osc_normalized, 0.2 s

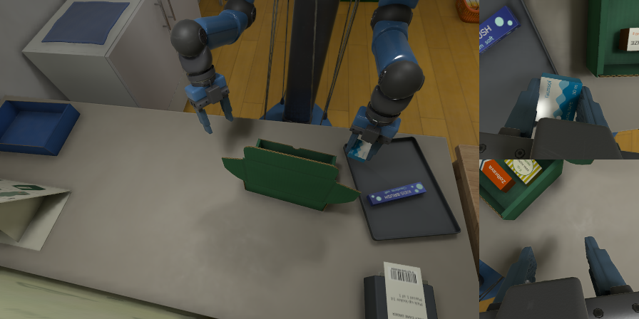R 493 -196 171, 27 23 -93, 79 -60 9, 60. L 465 193 104, 17 -4 -99, -27 -96 -1, 45. Base. Camera 877 20 719, -45 -20 -87, -26 96 -9

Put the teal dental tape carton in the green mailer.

[0.000, 0.000, 0.000, 0.000, 0.000, 0.000, -0.28, 0.181, -0.211, -0.003, -0.007, -0.001, 0.085, 0.08, 0.000, 0.000, 0.000]
